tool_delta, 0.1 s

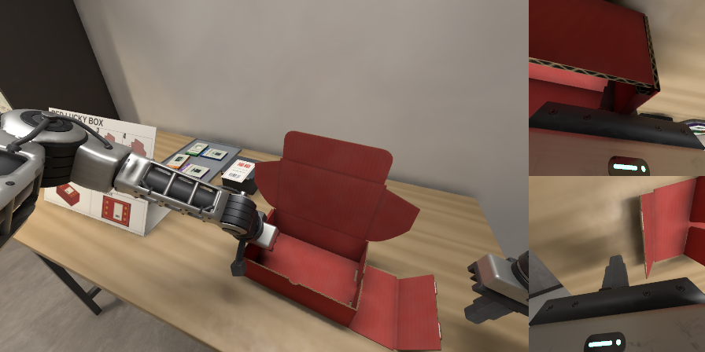R 371 432 179, -14 99 7, -88 -15 45, 0. L -7 484 377, 21 89 41, -89 0 45, 9. Base. Camera 509, 0 59 81, 100 0 0

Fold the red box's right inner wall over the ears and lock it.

R499497542496500500501 L503503508499498499498 B500500500
